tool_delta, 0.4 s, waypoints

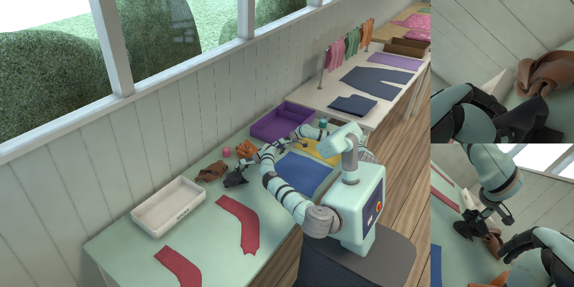R 306 1169 1479, -49 87 -12, -84 -50 -21, 49, tips 13 8 105, 17 70 105, 3 70 105. L 81 1197 1347, -37 93 -6, 91 38 14, 5, tips 12 -34 102, 18 -51 105, 3 -52 104. Base. Camera 1267, -3 59 80, 100 5 0

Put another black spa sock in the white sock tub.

R500500500500500500501t500500500m500500500 L501507502498500500495t502488495i499510496m500505498 B500500500
